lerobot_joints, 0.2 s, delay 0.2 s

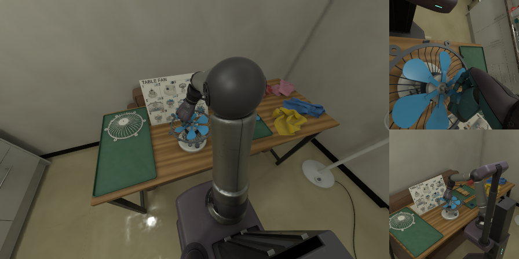R joints -5 19 -13 100 30 70 -154, 478 28 175, 37 -6 -93, -59 76 -28, 2, tips 17 34 106, 18 57 108, 6 45 63, -10 43 56, -22 42 51. Torso joints 628. Base. Camera 14 131 706, 59 -18 -79, -30 -95 0
{"j1.pos": -5.3, "j2.pos": 19.2, "j3.pos": -12.8, "j4.pos": 100.3, "j5.pos": 29.7, "j6.pos": 70.2, "j7.pos": -154.0, "grip.pos": 2, "thumb_x.pos": 17.4, "thumb_y.pos": 34.2, "thumb_z.pos": 106.2, "index_x.pos": 18.4, "index_y.pos": 57.0, "index_z.pos": 108.0, "middle_x.pos": 6.3, "middle_y.pos": 44.7, "middle_z.pos": 62.6, "ring_x.pos": -10.0, "ring_y.pos": 42.9, "ring_z.pos": 55.8, "little_x.pos": -22.0, "little_y.pos": 42.3, "little_z.pos": 50.8, "t1.pos": 627.8, "forward.pos": 0.0, "left.pos": 0.0, "turn_left.pos": 0.0}

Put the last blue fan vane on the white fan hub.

{"j1.pos": -5.2, "j2.pos": 19.3, "j3.pos": -12.6, "j4.pos": 101.4, "j5.pos": 29.8, "j6.pos": 69.3, "j7.pos": -154.6, "grip.pos": 0, "thumb_x.pos": 18.5, "thumb_y.pos": 41.2, "thumb_z.pos": 103.2, "index_x.pos": 20.5, "index_y.pos": 49.4, "index_z.pos": 104.5, "middle_x.pos": 6.3, "middle_y.pos": 44.7, "middle_z.pos": 62.5, "ring_x.pos": -10.1, "ring_y.pos": 43.2, "ring_z.pos": 55.7, "little_x.pos": -21.6, "little_y.pos": 42.3, "little_z.pos": 50.7, "t1.pos": 627.8, "forward.pos": 0.0, "left.pos": -0.1, "turn_left.pos": 0.0}
